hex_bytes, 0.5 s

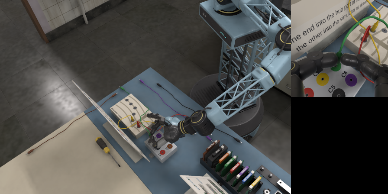R -117 1068 648, -82 54 18, 19 -4 98, 4, tips 0 -15 158, 30 95 177, 0 12 161, -30 94 177. Base. Camera 1157, -10 77 63, 99 13 0

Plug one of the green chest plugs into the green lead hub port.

7BB7E88187F98A37ECFF3800800800800800800800800800800800800800800800
